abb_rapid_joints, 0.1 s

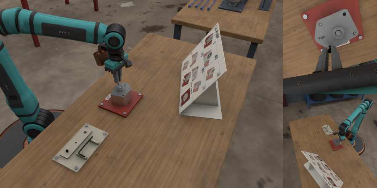R joints -34 -13 113 0 81 -146, 436 258 101, -1 0 -100, 0 -100 0, 9. Camera 1056 -419 815, -44 61 -66, 81 59 1
MoveAbsJ [-34.3,-13.4,112.5,0.3,81.0,-145.7], vmax, fine, tool0;
g_MoveTo 8.9;

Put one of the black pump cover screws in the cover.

MoveAbsJ [-34.2,-13.3,112.7,0.3,80.8,-145.8], vmax, fine, tool0;
g_MoveTo 0.2;
